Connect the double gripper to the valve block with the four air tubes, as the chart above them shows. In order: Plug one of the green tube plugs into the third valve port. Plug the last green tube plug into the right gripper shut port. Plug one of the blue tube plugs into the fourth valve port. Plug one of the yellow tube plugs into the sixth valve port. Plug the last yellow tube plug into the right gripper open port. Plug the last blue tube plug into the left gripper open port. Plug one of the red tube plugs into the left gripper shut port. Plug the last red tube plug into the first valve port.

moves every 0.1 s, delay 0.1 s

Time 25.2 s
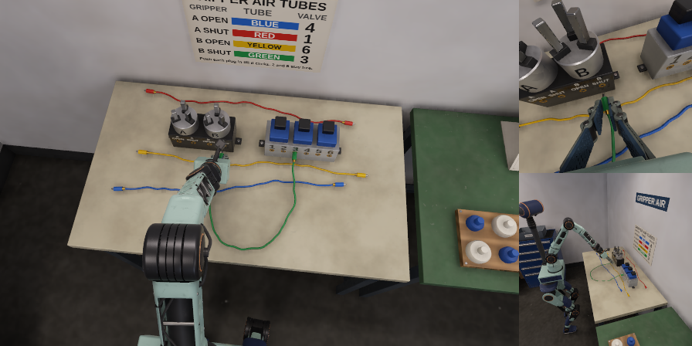C567 R466781383506580559599500489013e462657284

R502501514
R501500512
R501499510500500500500
R501499510
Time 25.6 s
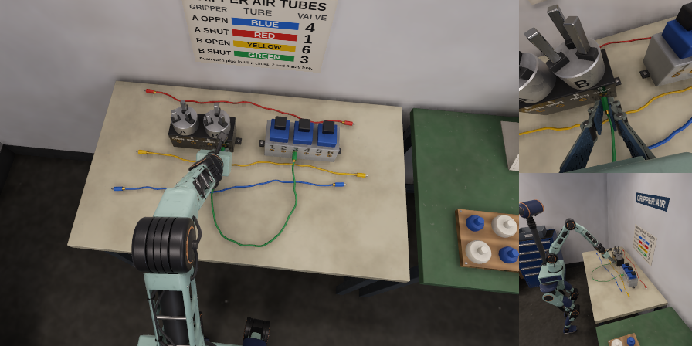C567 R467781388506580559599500489013e457660288

R501499512
R501499510
R501500510
R501500509
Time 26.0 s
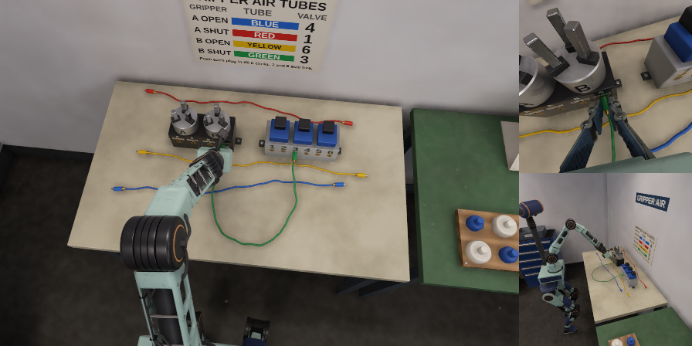C567 R467781390506581558599500489013e452661289

R501500509
hold
hold
R500501502501500500500
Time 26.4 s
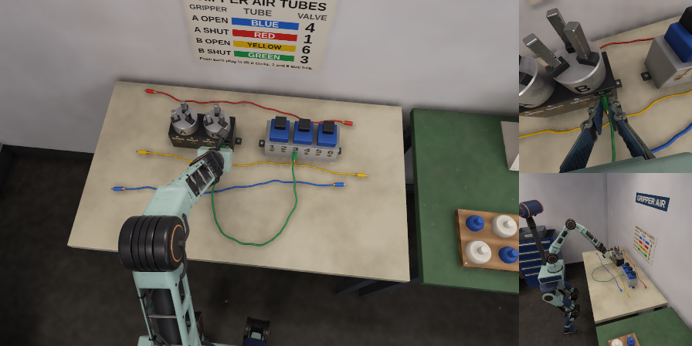C567 R467781390506581558599500490013e451661289

R500500502
R500499500501500500500
R500499499
R500499498
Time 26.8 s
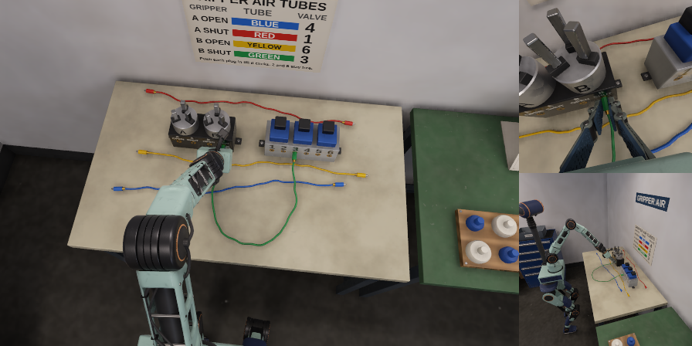C567 R467781390506581558599500490013e453661289

hold
hold
R500499499500500500515
hold
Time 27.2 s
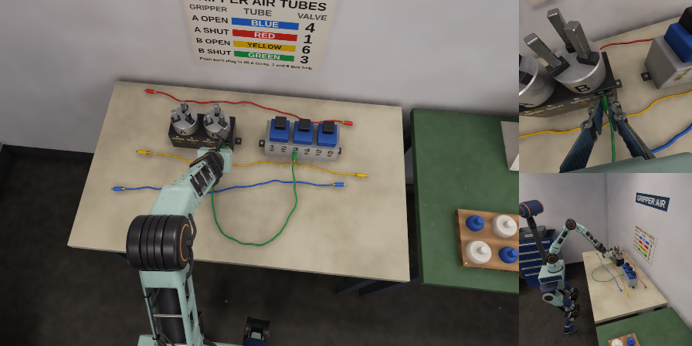C567 R467781390506581559599500490013e454660289

hold
hold
hold
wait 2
R499492494
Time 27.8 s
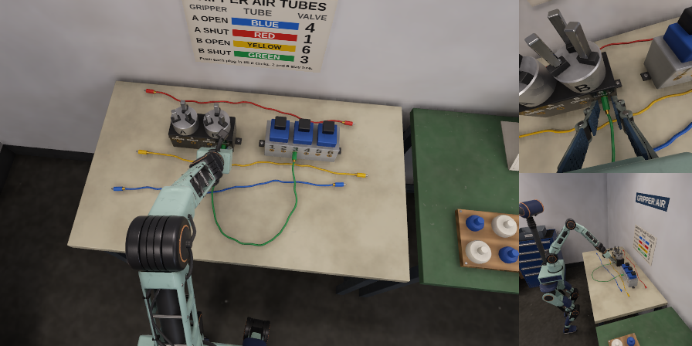C567 R467781389506581559599500490028e454660288

R501483487501502500504
R511477483504507499500
R523479484507512498500
R530483487509514498500
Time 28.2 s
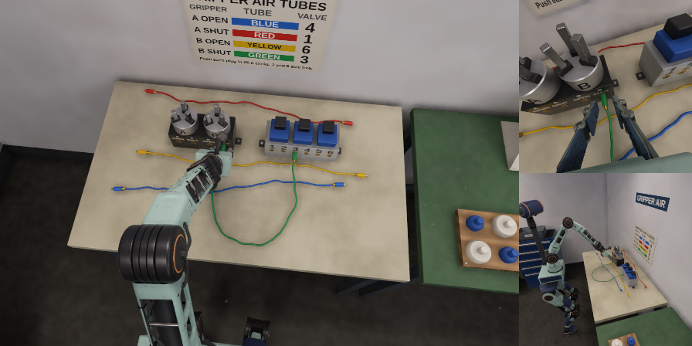C567 R469774385509579561599500485032e454656282

R533487489509515497500
R532492491509515497500
R532495490508516497500
R536498490507517497500
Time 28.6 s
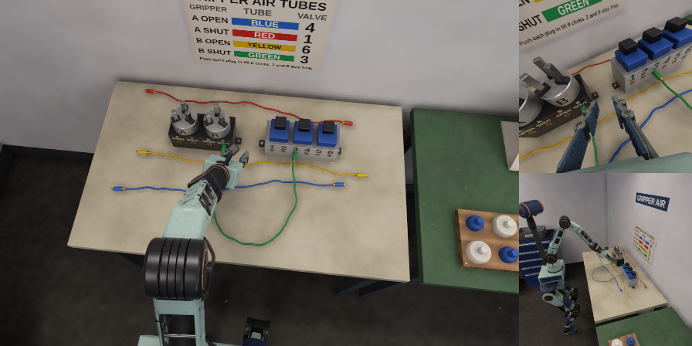C567 R482768380527569567593500464032e465652277

R537500490506517497504
R538501490504517497500
R539501491503517498500
R540501491502518498500
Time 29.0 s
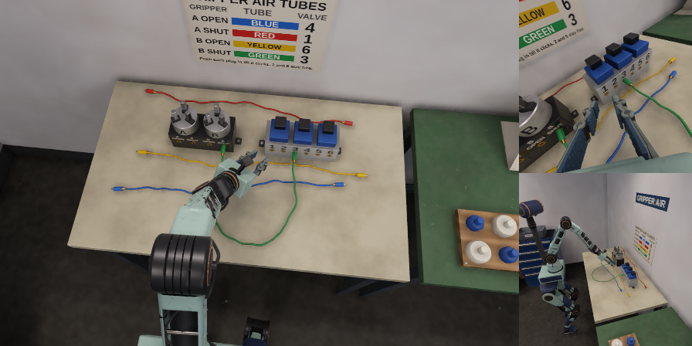C567 R498768375546562564581500442032e466653279

R541501490501519499500
R540500490500519499500
R541500491500519500500
R540501492499518501500
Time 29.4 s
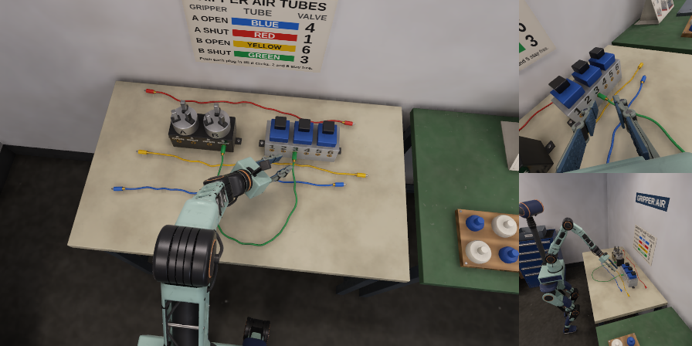C567 R516768371563560550562500421037e467656283

R540503491499518502500
R538506492498518504500
R535511493498517505500
R532517494498516506500
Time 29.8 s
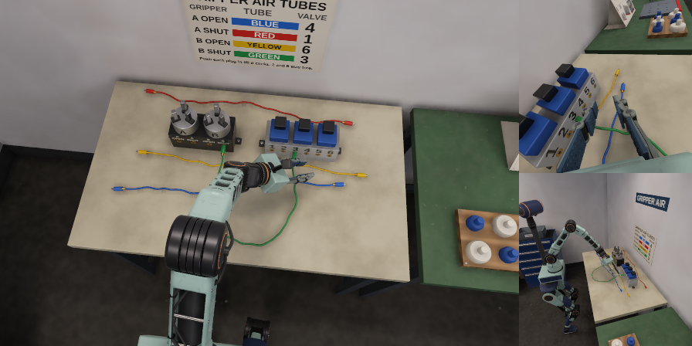C567 R533769368572563530538501408037e471661288

R529521494498516506500
R524522496499514506500
R519520497499512506500
R514515497499509505500
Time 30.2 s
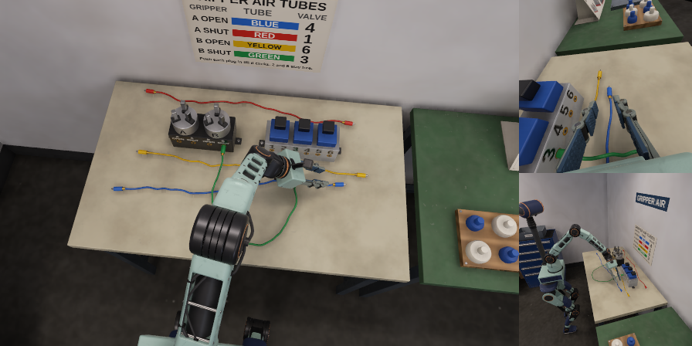C567 R546778365570570511516500401037e479669295

R510511498500506503500
R506506499500503501500
R503503500500502501500
R501501500
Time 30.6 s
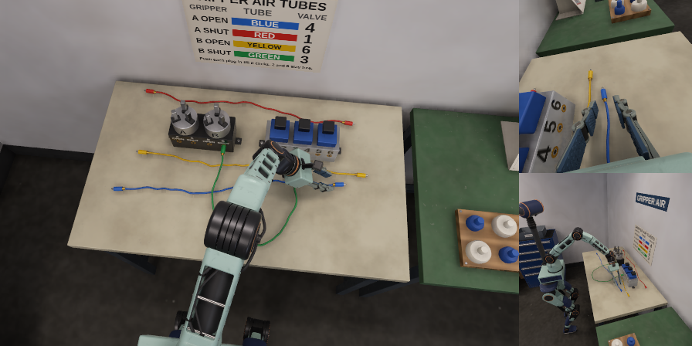C567 R550783364567574503505500400037e484674298

hold
hold
R507503501500500499503
R515507502500501499495
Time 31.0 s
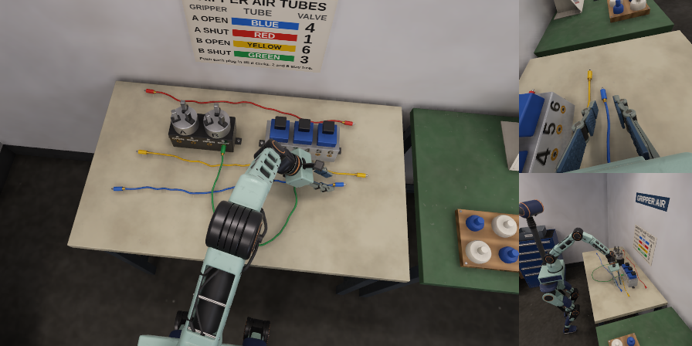C567 R551783364567574503504500400037e485675298

R521511502500502500500
R521513502500502500491
R514513502
R506512501
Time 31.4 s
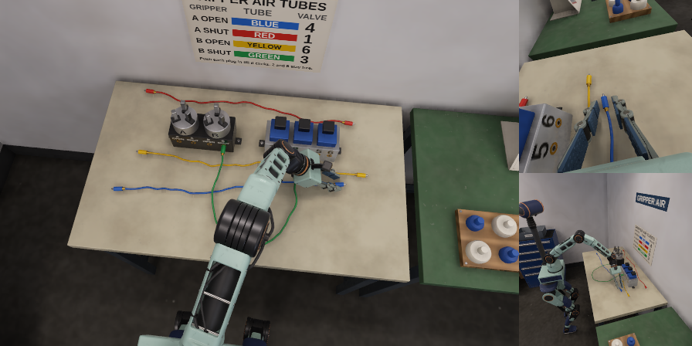C567 R557787365567574501502500400030e489680300

R502508500501500500500
R501506500
R500503500
hold
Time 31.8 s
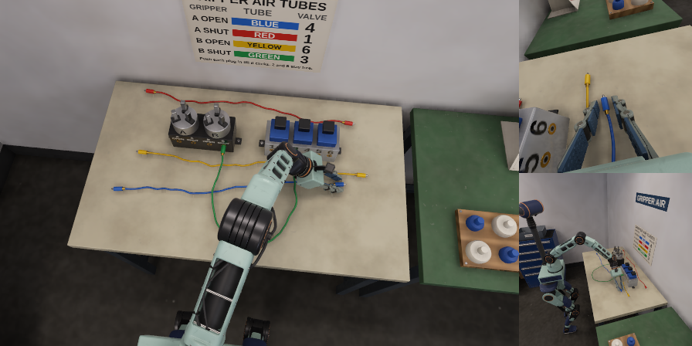C567 R560791365567574501501500400030e490683302

hold
R500503500500500500490
R500503500500500500490
R500503500500500501490
R500503501500500501490
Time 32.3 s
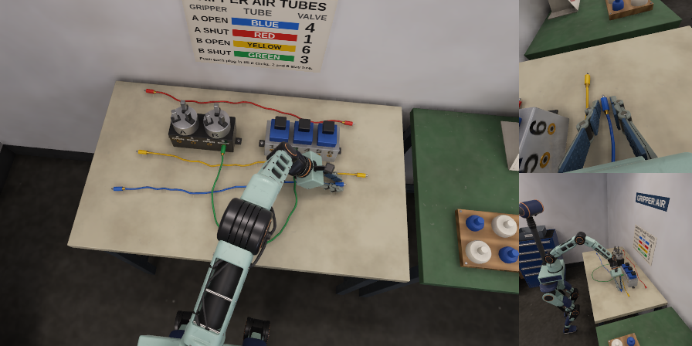C567 R560791365568574501501500400021e489683302

R500503500500500500490
R500502500500500500484
hold
hold
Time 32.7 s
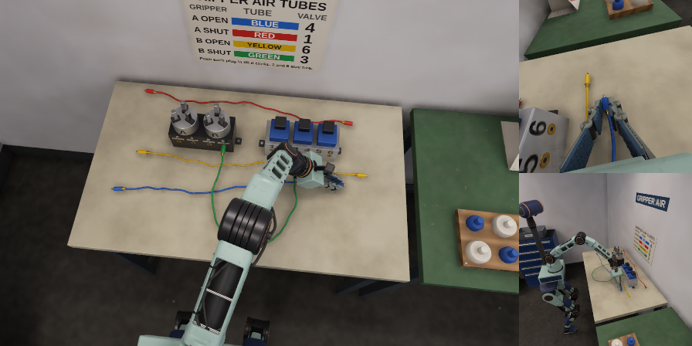C567 R560791365567574501501500400014e490683302

hold
hold
R499493500500498500500
R498484500500495500500
R496479501500489500500
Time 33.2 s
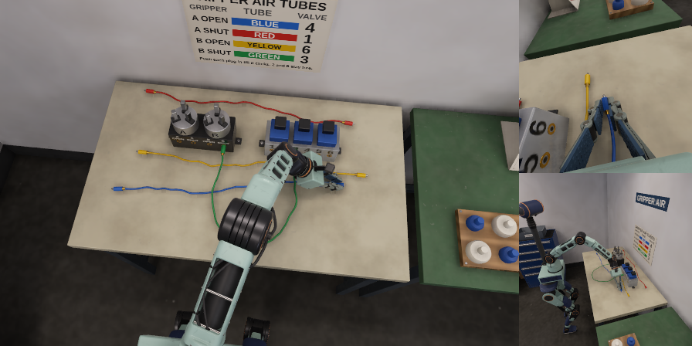C567 R560791365567574502502500400013e489682301

R493482500500484501500
R493484500500482500500
R493484500500481500500
R492484501500481500500
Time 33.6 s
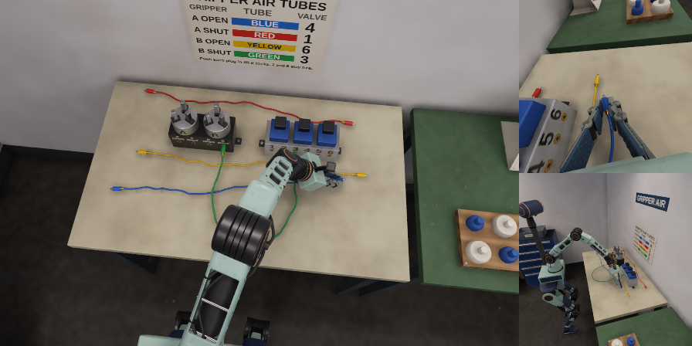C567 R558782366566574516523500403013e488672294

R493484500500481500500
R493484500499481500500
R492486501499482501500
R490488502500482501500
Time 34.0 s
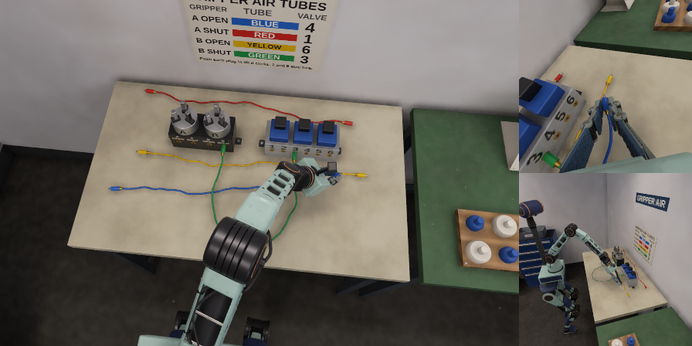C567 R554775366559574534550500413013e486663285

R489491501501481500500
R486495501500481500500
R485499501500482500500
R485500502500482500500
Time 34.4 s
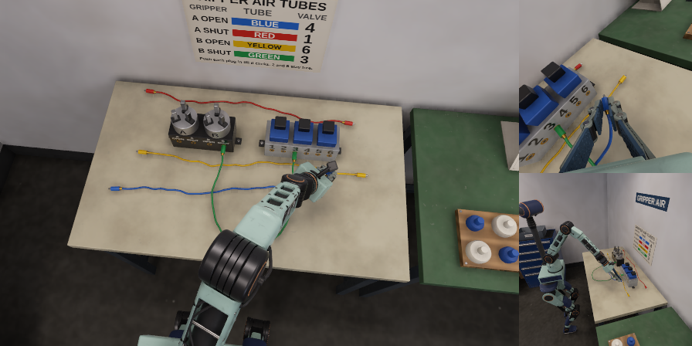C567 R550772366548574547570500429013e486658278

R484501502500481501500
R483502503500480501500
R485503503500481500500
R486506503500481500500
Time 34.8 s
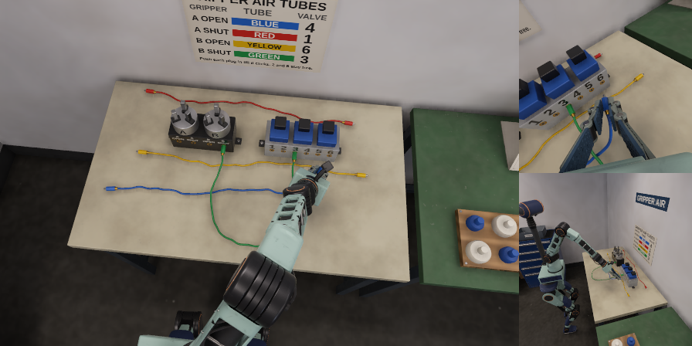C567 R542772367531574559588500453013e498657268

R485507504501481501500
R487509506501483501500
R490511508501486500500
R493514511500490500500
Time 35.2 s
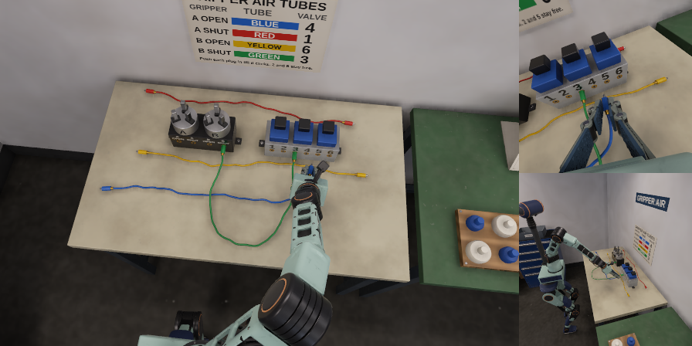C567 R536775369514574566598500479013e511662261

R497514511500494500500
R498510508
R499505504500499500500
R500502502
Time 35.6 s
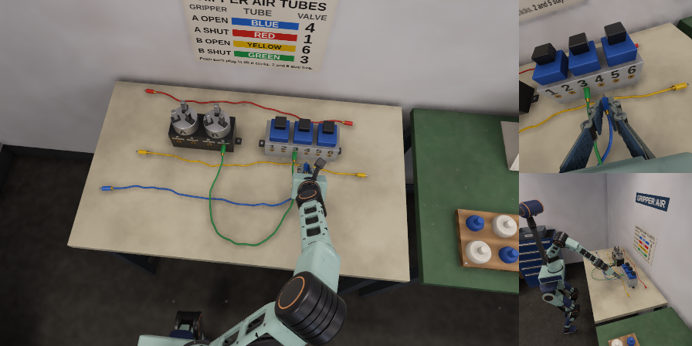C567 R534781373507574567599500489013e517668263

hold
R500500500
hold
hold
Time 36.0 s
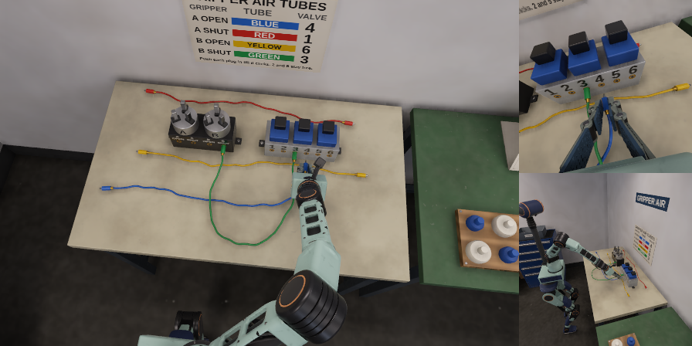C567 R534781373507574567599500490013e518669264

hold
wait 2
R500500503
R501499509
R501500513
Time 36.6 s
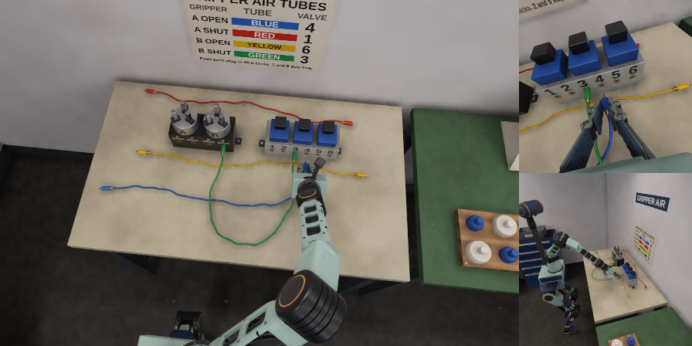C567 R534781373507574567599500490013e517669264

R501500514
R501499512
R501499510
R501500509
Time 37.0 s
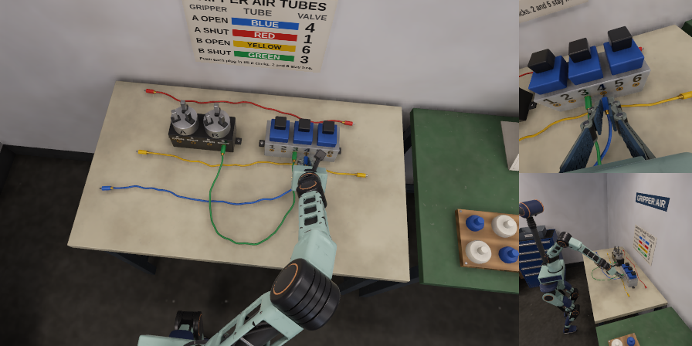C567 R535781380507574567599500490013e515670269

R501500509
R501500509
R501500510
R501500510
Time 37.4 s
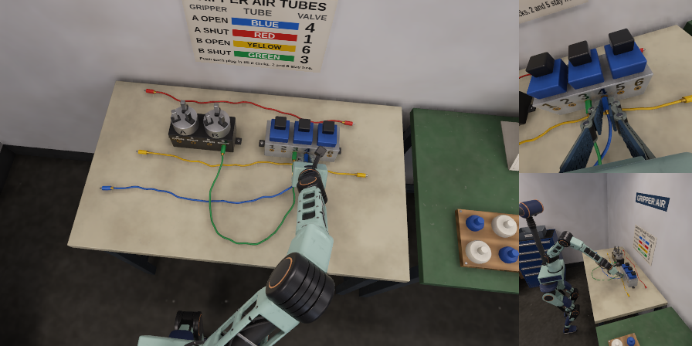C567 R535781381507575566599500490013e513670272

R501500509
R501500509
R501500510
hold
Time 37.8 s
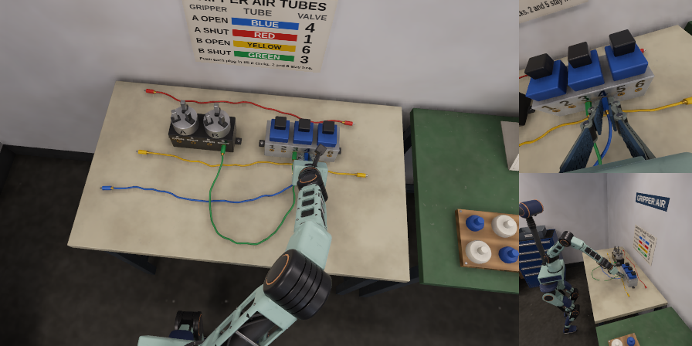C567 R535781383507575566599500490013e512670274

hold
R500501501501500500500
R500500501502500500500
R499500499
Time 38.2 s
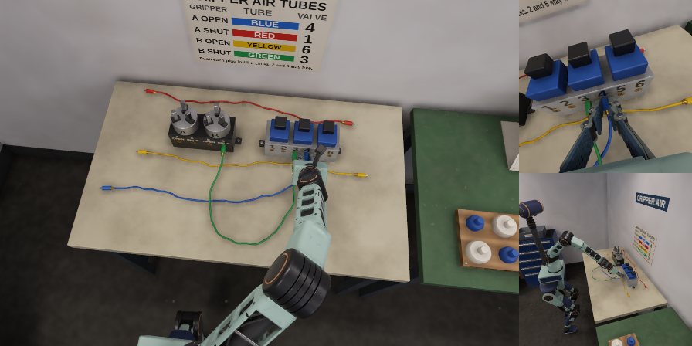C567 R535781383507575566599500490013e512670273

R499500498
hold
R499499498
hold
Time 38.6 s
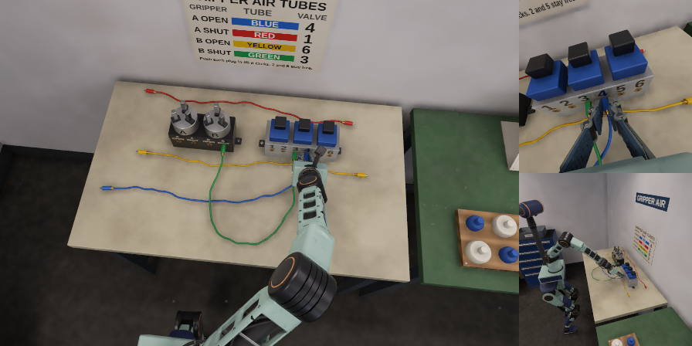C567 R535781382507574567599500490013e514671272

hold
R499499498500500500515
hold
hold
hold
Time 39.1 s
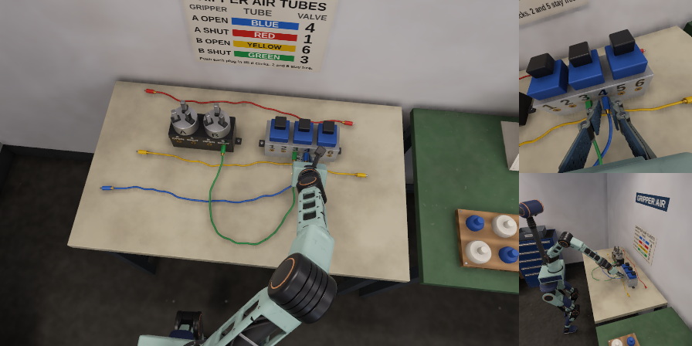C567 R535781382507574567599500489026e514670271

hold
hold
hold
R500492494
R500483487501501500504
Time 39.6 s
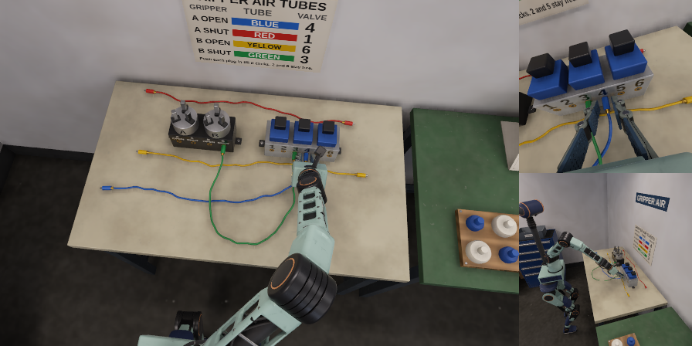C567 R535780382507574567599500490028e514670271

R504480486504507499500
R509484489507513497500
R511488493508515497500
R512490495508515497500
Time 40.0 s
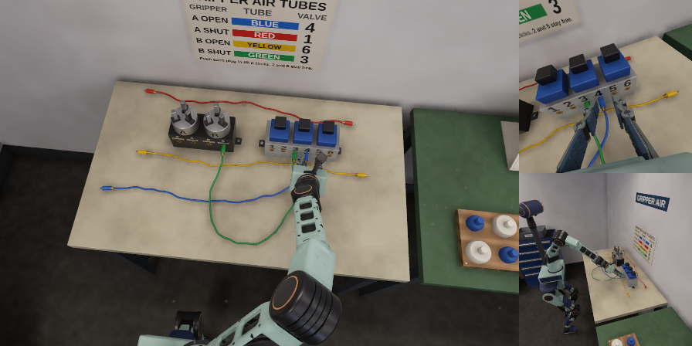C567 R536773377516570570598499479032e515666263

R513492496509516497500
R513493497509517497500
R514494497507517498500
R513496498505517498505
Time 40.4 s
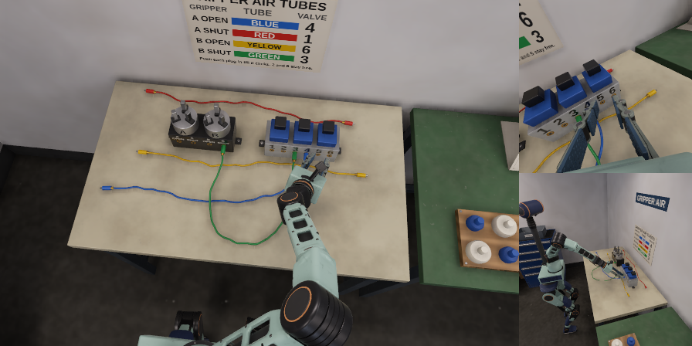C567 R543769375538558571588499453032e519668260

R515498497503518498500
R516499498502518499500
R516499498501518500500
R517500498500519500500
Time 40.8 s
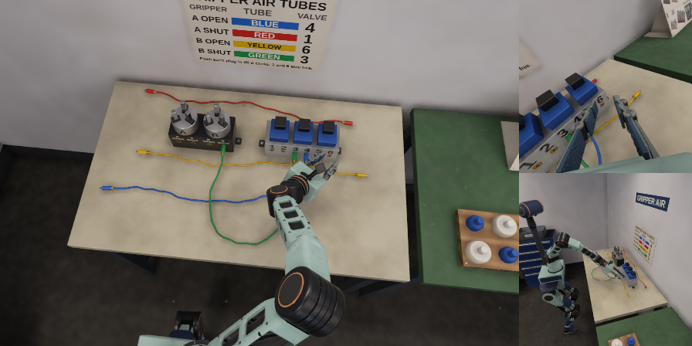C567 R549768374557555561573500432037e517670266

R518500499499519501500
R517501499498518502500
R517501498498518504503
R517501499498518505503
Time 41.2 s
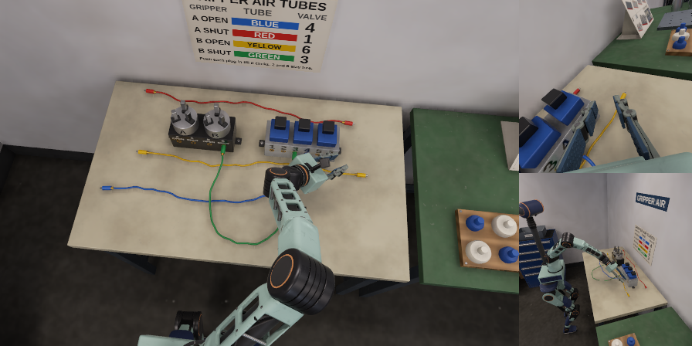C567 R557768373570557543552500414037e514672274

R518502499497517506503
R518502499497516508495
R517506499497516509500
R516511499497515508500
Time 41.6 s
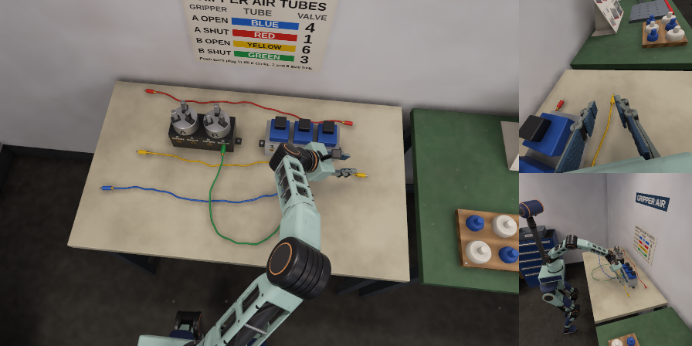C567 R564769373572565524531501405041e514678281

R511520500498511505500
R507526499499507503500
R503526500500503501500
R501521500
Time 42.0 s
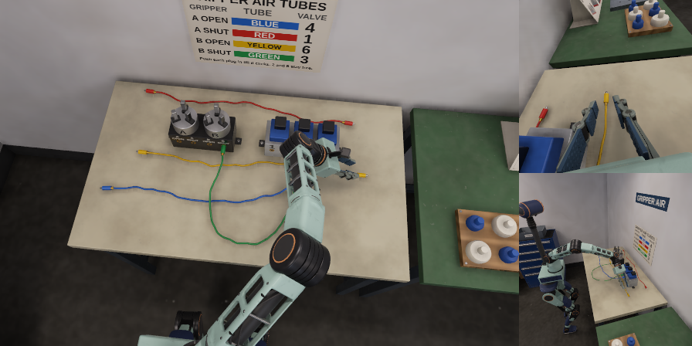C567 R569778372569572509513499401035e516688287

R500512500
R500506500
R500502500
hold
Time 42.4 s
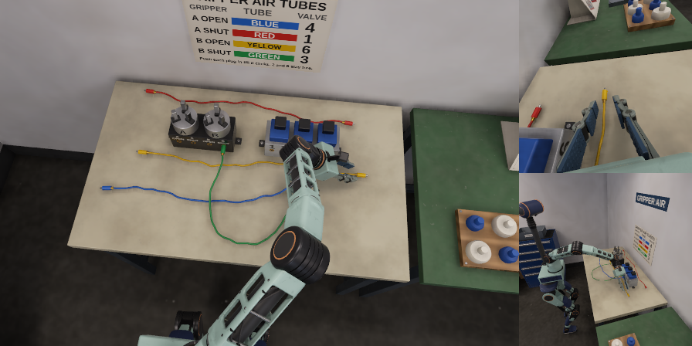C567 R569783372569572509513500401035e516691289

hold
R507503502500500500504
R515507503
R519511504
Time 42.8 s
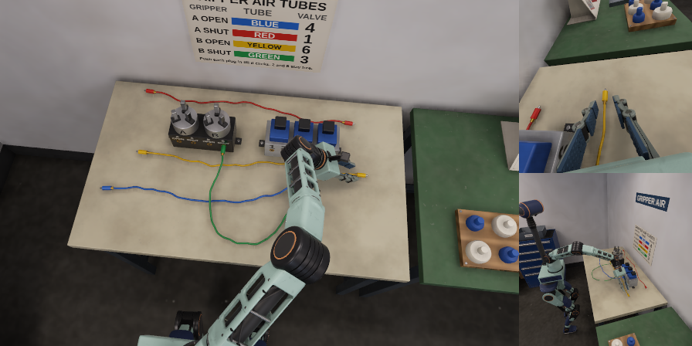C567 R570784373569572509513500401036e517692289

R519513504500500500497
R513513503
R506512501
R501508500
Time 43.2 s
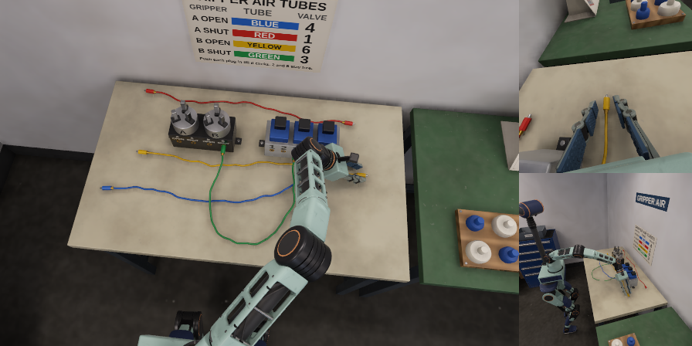C567 R578790374569572509513500401037e519698291

R501506500e504505497
Re503503498
hold
hold
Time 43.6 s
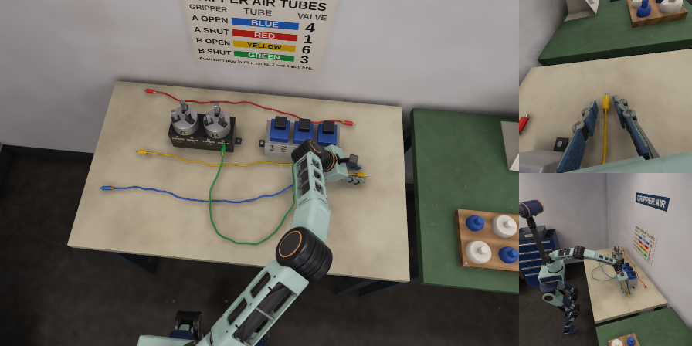C567 R578791374569572509513500401037e520700291

hold
R500502500500500501490
R500502500500500501490
R500502500500500500490
R500502500500500500471
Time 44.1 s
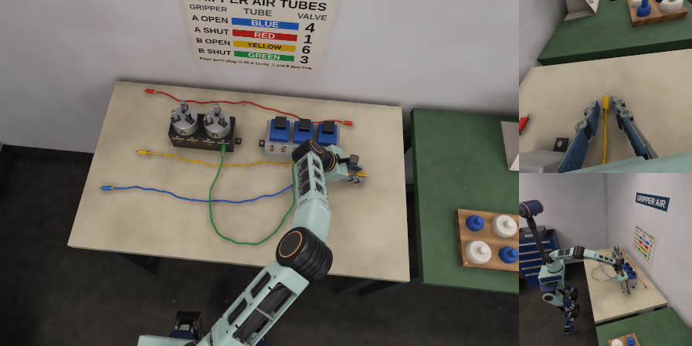C567 R578791374569572509513500401026e520700291

hold
hold
hold
hold
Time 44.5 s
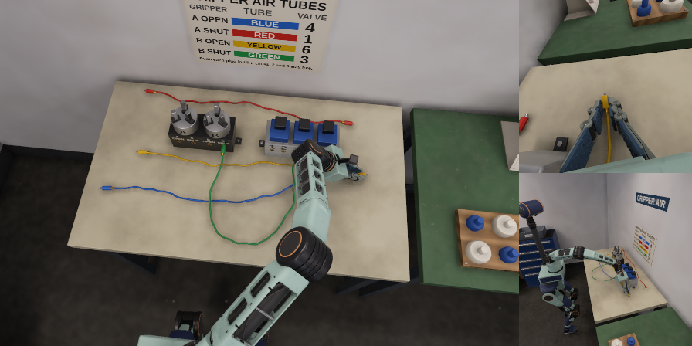C567 R578791374569572509513500401014e520700291

hold
hold
R500489500
R500477499500499500500
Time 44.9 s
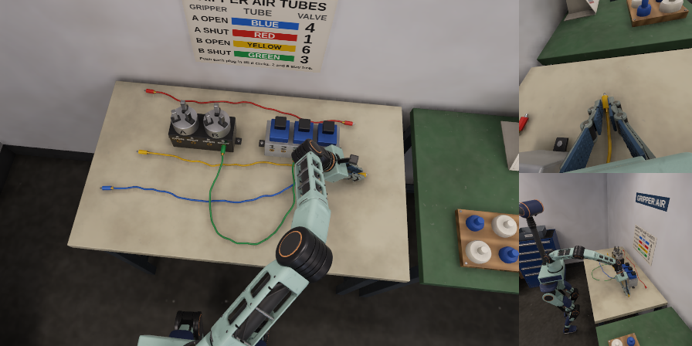C567 R578791374569572509513500401014e520700291

R497467498500495500500
R494468497500490500500
R491478497500485500500
R489490496500482500500
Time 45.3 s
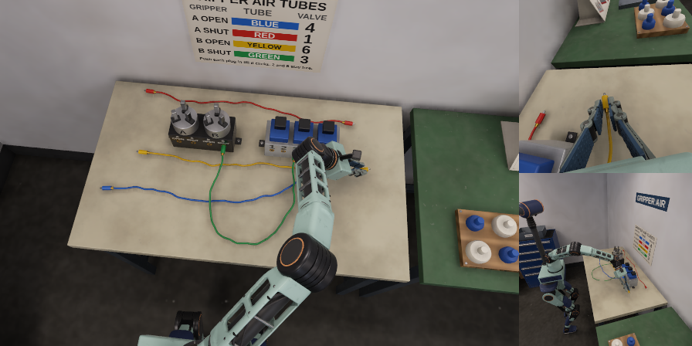C567 R576778373568572517524500403013e520690285

R487498495500481500500
R487501495499481501500
R487502496499481501500e508489476
R488502496500481500500
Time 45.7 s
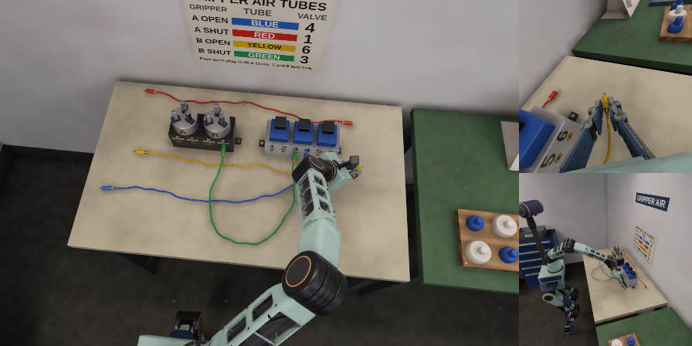C567 R571778371560572534550500413013e521681274

R488502495500481500500
R488501496500481501500
R488502496500481501500
R488501495500481500500
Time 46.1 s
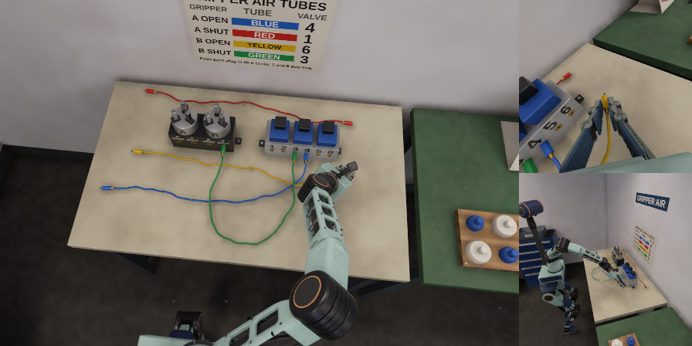C567 R565778369548572550573500431013e524676265

R488501496500481500500
R488502496500481500500
R488502496500481501500
R488502496500481501500
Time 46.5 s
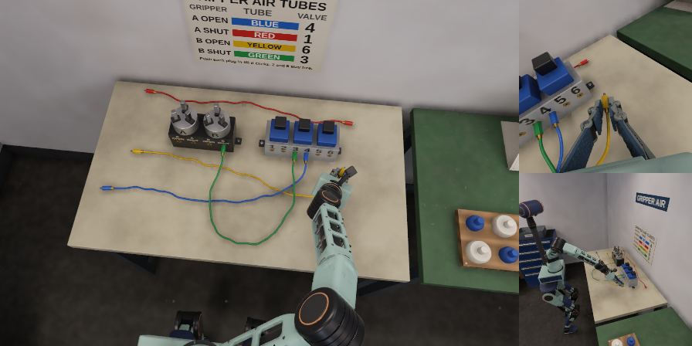C567 R560779367532572562589499455013e526674257

R488503497500481500500
R489503499500482500500
R491502503500484500500
R492502506500486500500
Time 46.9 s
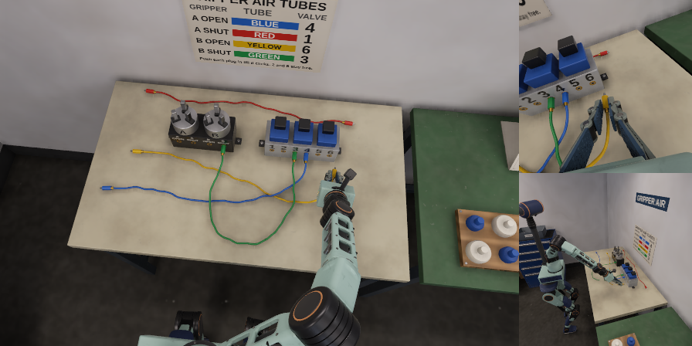C567 R555780367513572568598500481014e523671257

R495502507499489500500
R497502506499493500500
R498501504500496500500
R499501502500498500500
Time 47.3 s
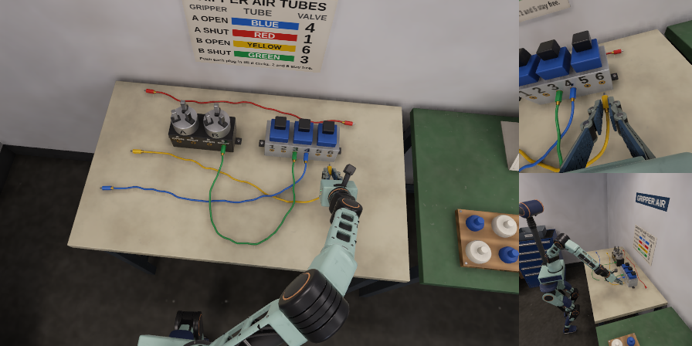C567 R553781370503572569600500496014e519670264

hold
hold
hold
hold
hold
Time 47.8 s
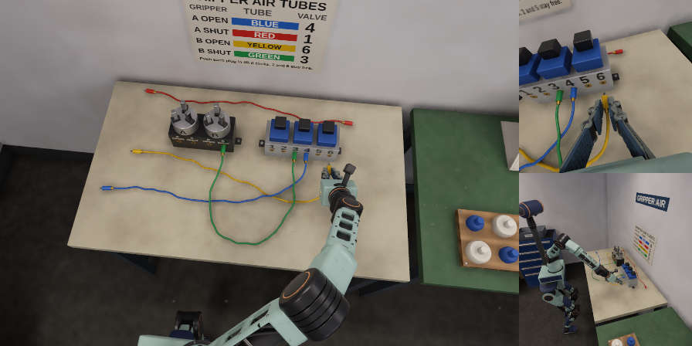C567 R553781370502572569600500497014e519671265

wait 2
R500500504
R501500510
R501501514501501500500
R501501515
R501500513
